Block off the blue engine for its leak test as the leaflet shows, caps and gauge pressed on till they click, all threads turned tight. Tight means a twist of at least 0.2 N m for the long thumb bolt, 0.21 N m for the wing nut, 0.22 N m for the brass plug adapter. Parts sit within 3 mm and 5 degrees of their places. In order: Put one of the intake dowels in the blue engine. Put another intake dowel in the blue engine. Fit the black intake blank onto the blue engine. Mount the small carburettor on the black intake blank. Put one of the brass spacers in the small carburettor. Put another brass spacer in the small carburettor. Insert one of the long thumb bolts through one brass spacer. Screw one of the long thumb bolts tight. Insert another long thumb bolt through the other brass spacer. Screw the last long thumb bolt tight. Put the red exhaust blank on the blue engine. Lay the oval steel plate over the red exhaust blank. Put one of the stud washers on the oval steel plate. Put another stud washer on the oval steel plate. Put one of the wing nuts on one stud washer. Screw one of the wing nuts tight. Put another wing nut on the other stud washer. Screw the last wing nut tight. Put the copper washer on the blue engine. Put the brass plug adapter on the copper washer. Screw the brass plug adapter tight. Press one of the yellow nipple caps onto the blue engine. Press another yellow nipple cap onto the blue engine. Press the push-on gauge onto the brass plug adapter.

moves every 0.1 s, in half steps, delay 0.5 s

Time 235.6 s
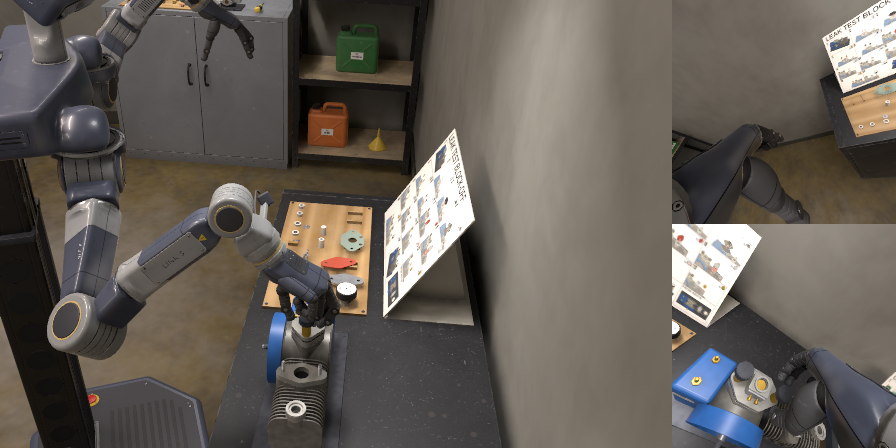C533 R494675450501600501599499488037t515521624i524572625m506572626r490540566l479539559e408670434 L434630647500600500405500467096t515512623i521394624m504394625r487393622l472396602e356626673

R498498500502474498500
hold
R496498501500500500500
hold
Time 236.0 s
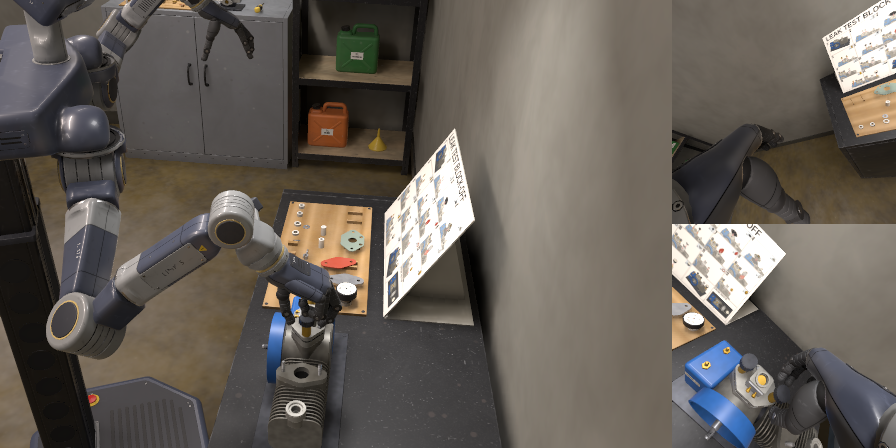C533 R494675449500600500599500517037t515521625i524572625m506572626r490540566l479539559e408670433 L434630647500600500405500467096t515512623i521394624m504394625r487393622l472396602e356626673

hold
hold
hold
R498500500
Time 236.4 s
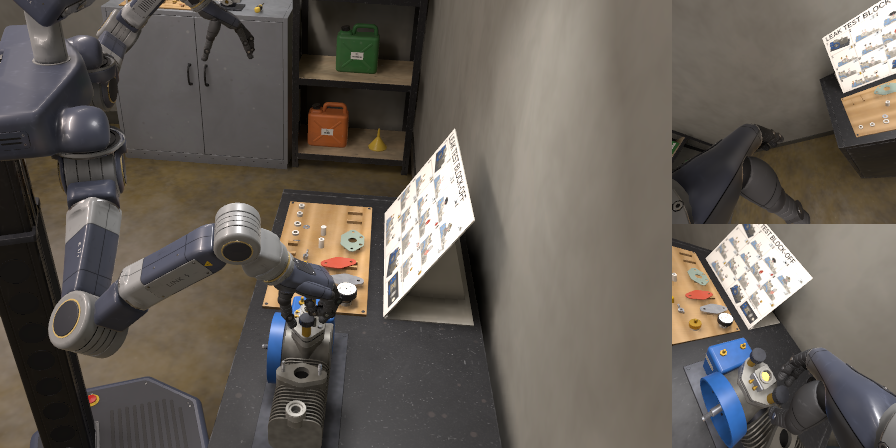C533 R495675449501600500591499541037t515521625i524572625m506572626r490540566l479539559e409669433 L434630647500600500405500467096t515512623i521394624m504394625r487393622l472396602e357626673

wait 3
Rt500506500i500496501m500494500
Ri500496501
Rt500506500i500495500m500494500
Rt500505500i500493500m500494500
Rt500505500i500493500m500494500
Rt500500499i500493500m500499500
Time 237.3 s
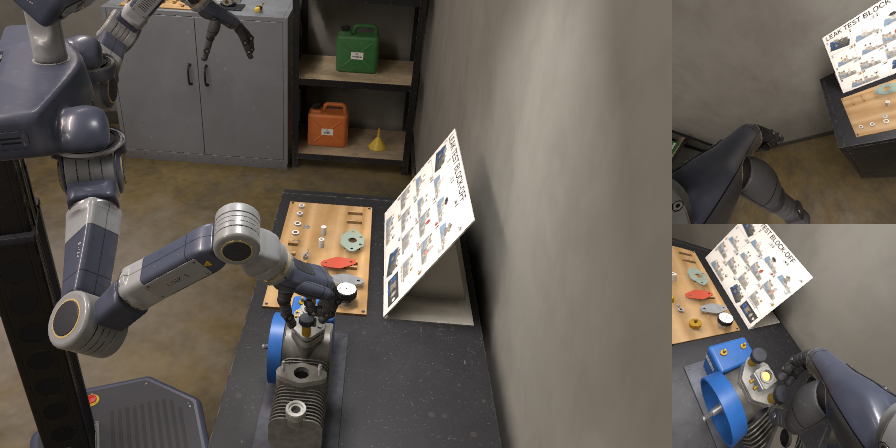C533 R494675449501600500591499541037t515521625i524572625m506572626r490540566l479539559e409669433 L434630647500600500405500467096t515512623i521394624m504394625r487393622l472396602e357626673

Rt500500499i500493499m500500499
Rt501508498i499496499m500495498
Rt502521495i498492497m500489496r500500498l500501498
Rt503527492i498489496m499486495r500500497l501500497
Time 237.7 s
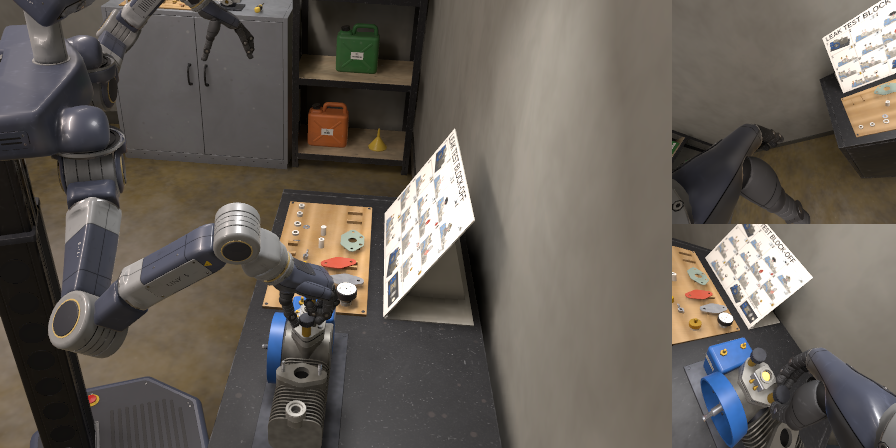C533 R494675449501600500591499541024t515527625i524566626m506565626r490540566l479539559e409669433 L434630647500600500405500467096t515512623i521394624m504394625r487393622l472396602e357626673

Rl501501497
Ri498488496r500500497l501501498
Rr500500497l500500498
Rt502524491l500500498
